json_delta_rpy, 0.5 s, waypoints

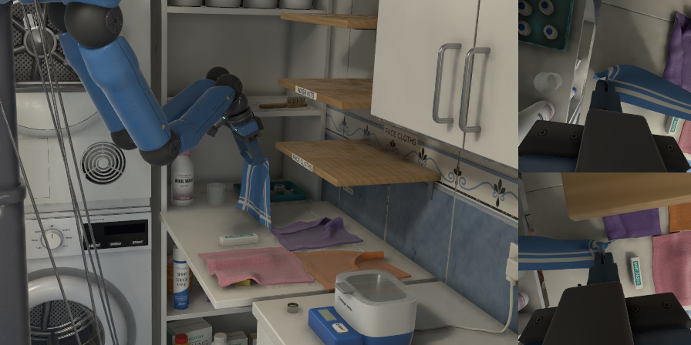R 569 112 217, 42 0 -91, -1 -100 0, 2. L 597 316 209, 38 0 -93, 0 -100 0, 2. Base. Camera -122 -1687 677, 35 90 -25, 94 -35 3

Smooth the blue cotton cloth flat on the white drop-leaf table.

{"right": {"position": {"x": -31.8, "y": -0.1, "z": -37.7}, "rotation": {"roll": 0.1, "pitch": 3.4, "yaw": 0.4}, "grip": 0.00}, "left": {"position": {"x": -30.5, "y": 0.1, "z": -34.8}, "rotation": {"roll": 0.0, "pitch": 3.8, "yaw": -0.1}, "grip": 0.01}, "base": {"forward": 0.1, "left": 0.0, "turn_left": 0.0}}
